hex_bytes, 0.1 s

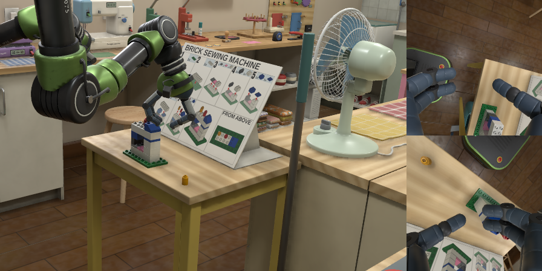R -72 426 1334, -19 98 6, -97 -20 13, 22, tips 0 -20 130, 12 19 130, -12 19 131. L -339 351 1449, -20 91 35, 63 -15 76, 49, tips 0 34 131, 12 -32 132, -12 -32 132. Base. Camera 1323, 2 32 95, 100 -6 0

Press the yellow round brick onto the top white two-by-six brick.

8AD74E85380280A832D448008008008008008008008008008008008008008008009B0800800800800800800800800800800800800
